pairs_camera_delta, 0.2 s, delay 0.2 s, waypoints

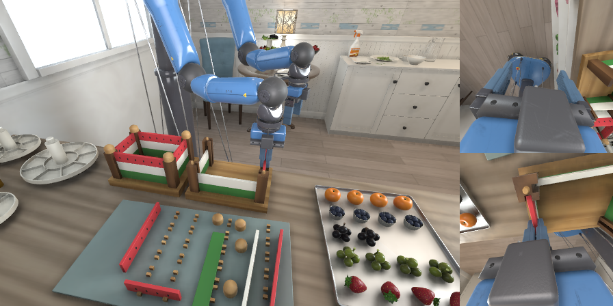R 110 28 689, 1 82 58, -98 -11 16, 7. L 243 -145 861, 1 82 57, -55 48 -68, 94. Base. Camera 539, -1 -82 -57

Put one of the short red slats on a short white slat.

R: position x=+0 y=+0 z=+0 rotation rx=-0.1 ry=+0.0 rz=-0.1 grip=+13 | L: position x=+0 y=+0 z=+0 | base forward=+0 left=+0 turn_left=+0.0
